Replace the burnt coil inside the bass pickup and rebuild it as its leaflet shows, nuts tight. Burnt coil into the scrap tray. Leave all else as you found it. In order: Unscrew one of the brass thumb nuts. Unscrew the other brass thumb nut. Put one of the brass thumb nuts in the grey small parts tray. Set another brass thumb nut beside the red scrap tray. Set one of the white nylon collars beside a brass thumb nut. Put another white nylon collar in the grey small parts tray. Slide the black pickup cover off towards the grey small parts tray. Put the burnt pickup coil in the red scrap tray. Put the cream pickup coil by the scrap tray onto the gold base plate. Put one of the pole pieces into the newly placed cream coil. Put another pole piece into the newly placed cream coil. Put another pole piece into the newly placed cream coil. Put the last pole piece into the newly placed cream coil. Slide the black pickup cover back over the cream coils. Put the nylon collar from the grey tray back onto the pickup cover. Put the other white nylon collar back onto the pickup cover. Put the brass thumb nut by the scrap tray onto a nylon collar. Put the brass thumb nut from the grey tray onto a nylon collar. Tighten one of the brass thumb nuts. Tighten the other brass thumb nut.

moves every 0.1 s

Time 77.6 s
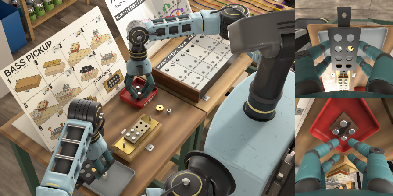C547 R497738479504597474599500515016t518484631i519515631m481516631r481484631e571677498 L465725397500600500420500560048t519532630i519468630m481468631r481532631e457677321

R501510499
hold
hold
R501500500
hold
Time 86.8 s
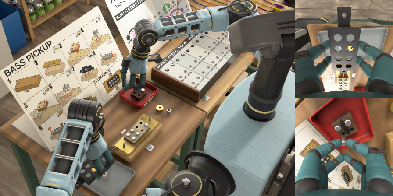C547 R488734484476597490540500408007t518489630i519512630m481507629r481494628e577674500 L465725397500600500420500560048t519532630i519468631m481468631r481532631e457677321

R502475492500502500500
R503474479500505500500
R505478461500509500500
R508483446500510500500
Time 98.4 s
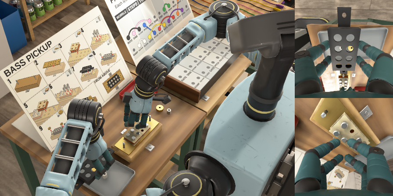C547 R491730441474597496516500401013t518485631i519515631m481509629r481491629e561671494 L465725397500600500420500560048t519532630i519468631m481468631r481532631e457677321

R502486527500471500500t500499500i500501500m500505501r500495501
R503491543500461500500m500505502r500495502
R503495554500458500500m500505501r500495501
R504499562500457500500m500503501r500497501
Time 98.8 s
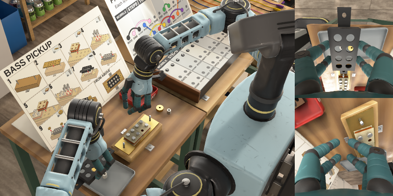C547 R492727455479597485557499418015t518485631i519515631m481514630r481486630e570671498 L465725397500600500420500560048t519532630i519468631m481468631r481532631e457677321

R505502565500456500500m500502501r500498501
R506505565501456501500
R506508562501456501500
R506514554501456501500
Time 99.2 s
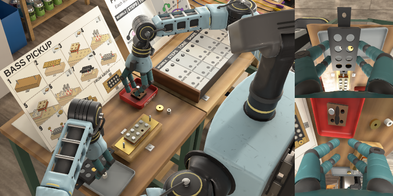C547 R493729477489596476590500457015t518485631i519516631m481516631r481484631e576673500 L465725397500600500420500560048t519532630i519468631m481468631r481532631e457677321

R506518543501458500500t500499500
R504518526501470500500
R503515512
hold
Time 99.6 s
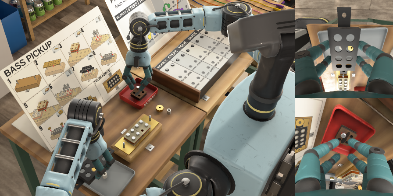C547 R495735486497596474599500488016t518484631i519516631m481516631r481484631e573675499 L465725397500600500420500560048t519532630i519468631m481468631r481532631e457677321

hold
hold
hold
R500503499
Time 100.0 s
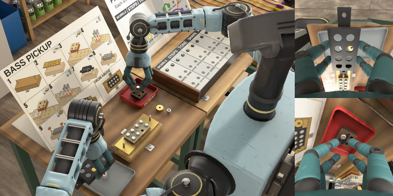C547 R495736486497597474599500489016t518484631i519516631m481516631r481484631e573676499 L465725397500600500420500560048t519532630i519468631m481468631r481532631e457677321

R500507499
R500512500
R501514500
R501510500
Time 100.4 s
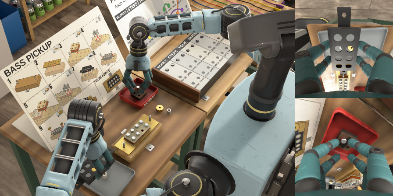C547 R494740486497597474599500489016t518484631i519516631m481516631r481484631e572677498 L465725397500600500420500560048t519532630i519468631m481468631r481532631e457677321

R501505499
hold
hold
hold
Rt500504500i500496500m500495500r500505500
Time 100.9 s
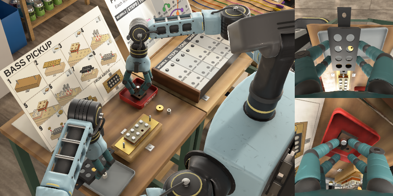C547 R494741486497597474599500489016t518484631i519515631m481516631r481484631e572678498 L465725397500600500420500560048t519532630i519468631m481468631r481532631e457677321

hold
Rt500504500i500496500m500496500r500504500
Rt500501500i500497499m500496499r500504499
Rt500504498i500492497m500493497r500508497
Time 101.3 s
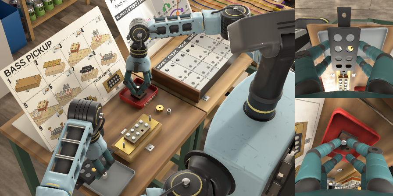C547 R494741486497597474599500489010t518487631i519513631m481510631r481490631e572677498 L465725397500600500420500560048t519532630i519468631m481468631r481532631e457677321

Rt500507497i500487495m500489495r500512495
R501497500i500488495m500490495r500510495
R501492500t500508497i500488495m500492496r500508496
R501487499e499491501
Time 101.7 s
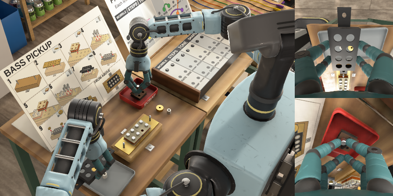C547 R494739486497597474599500489007t518488630i519511630m481506629r481494629e572677498 L465725397500600500420500560048t519532630i519468631m481468631r481532631e457677321

R501482499
R501478500
R500475500
R501474493500498500500
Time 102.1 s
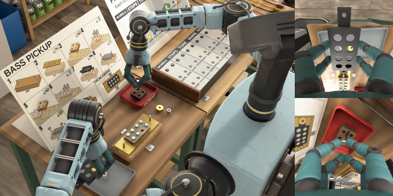C547 R494732486497597475599500489007t518488630i519511630m481506629r481494629e573673499 L465725397500600500420500560048t519532630i519468631m481468631r481532631e457677321

R503473480500495500500
R504475462500493500500
R506480446500492500500
R506486434499492500500
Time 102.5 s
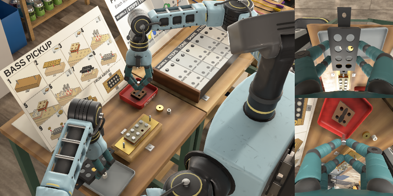C547 R496724473499597475600500496007t518488630i519511630m481506629r481494629e573670499 L465725397500600500420500560048t519532630i519468631m481468631r481532631e457677321

R507491427499491500500
R507495424499491500500
R507498425499491500500
R507502430499492499500
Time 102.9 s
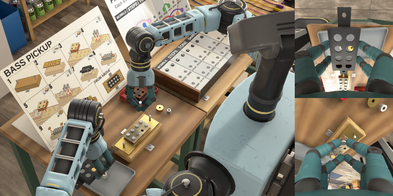C547 R498723448501597475600500507007t518488630i519511630m481506629r481494629e567670497 L465725397500600500420500560048t519532630i519468631m481468631r481532631e457677321

R507507439499492499500
R506511455499493500500
R504514475
R503513490
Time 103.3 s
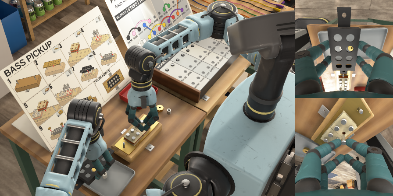C547 R500727434504597475599500514007t518488630i519511630m481506629r481494629e560671493 L465725397500600500420500560048t519532630i519468631m481468631r481532631e457677321

R502508497
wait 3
R501500500
hold
R502501500
